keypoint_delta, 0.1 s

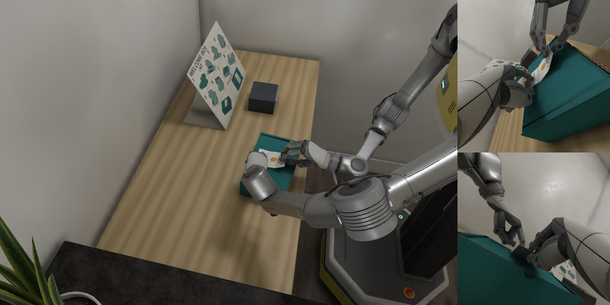R 196 927 785, -81 53 26, -49 -85 21, 0, tips 18 45 133, 24 58 135, 6 58 134, -11 57 131. L 85 960 746, -19 93 31, -21 26 -94, 0, tips 27 -86 102, 30 -122 130, 5 -44 70, -11 -41 64. Base. Camera 1806, 0 75 66, 100 0 0

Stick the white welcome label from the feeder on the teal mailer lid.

R500500500t496506498i499497499m500497499r500500500 L501504502499501495499502496t500500501i502507503m500500499r500500500 B500500500
